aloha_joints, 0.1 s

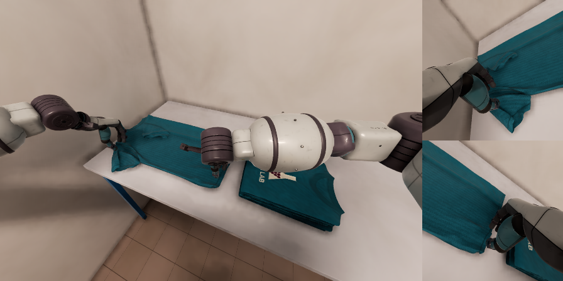R joints 113 28 -97 126 -130 98 -67, 574 32 74, -9 2 -100, 96 -25 -9, 30, tips 21 33 153, 30 83 155, 6 83 155. L joints 123 90 -102 116 66 -52 35, 630 510 107, -4 1 -100, -100 -1 4, 35, tips 21 -31 153, 30 -86 155, 6 -86 154. Torso joints 405. Base. Head 9 43. Camera 228 12 561, 72 11 -68, 15 -99 0
[2.139, 1.568, -1.782, 2.023, 1.157, -0.902, 0.608, 0.29, 0.021, -0.031, 0.153, 0.030, -0.086, 0.155, 0.006, -0.086, 0.154, 1.966, 0.488, -1.691, 2.208, -2.270, 1.718, -1.174, 0.25, 0.021, 0.033, 0.153, 0.030, 0.083, 0.155, 0.006, 0.083, 0.155, 0.405, 0.000, 0.000, 0.000, 0.149, 0.750]

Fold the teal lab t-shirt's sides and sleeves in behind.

[2.112, 1.659, -1.775, 2.091, 1.126, -0.873, 0.619, 0.29, 0.022, -0.031, 0.153, 0.030, -0.086, 0.155, 0.006, -0.085, 0.154, 1.962, 0.451, -1.714, 2.252, -2.317, 1.771, -1.113, 0.25, 0.022, 0.033, 0.153, 0.030, 0.083, 0.155, 0.006, 0.084, 0.155, 0.405, 0.000, 0.000, 0.000, 0.148, 0.751]
